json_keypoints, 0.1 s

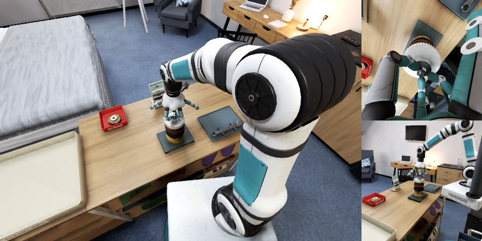R 476 168 233, 0 1 -100, -100 10 0, 26, tips 0 -21 133, 112 -37 129, 12 17 132, -13 17 133, -112 -37 130. Base. Head -5 54. Camera 15 181 821, 59 -6 -81, -9 -100 0
{"arm": {"points": [476.3, 167.8, 352.9, 499.0, 166.3, 232.9, 453.3, 170.6, 232.9], "thumb": [0.0, -21.0, 132.8], "index": [112.5, -36.5, 129.2], "middle": [12.2, 16.8, 132.2], "ring": [-12.7, 16.9, 132.9], "little": [-112.1, -36.6, 129.7]}, "base": [0.0, 0.0, 0.000], "head": [-0.093, 0.940]}

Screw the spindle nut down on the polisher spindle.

{"arm": {"points": [476.6, 168.0, 352.9, 499.0, 172.1, 232.9, 453.3, 164.8, 233.0], "thumb": [0.0, -20.9, 132.8], "index": [112.7, -36.1, 129.3], "middle": [12.2, 17.0, 132.2], "ring": [-12.3, 16.9, 132.1], "little": [-112.4, -36.8, 129.4]}, "head": [-0.091, 0.940]}
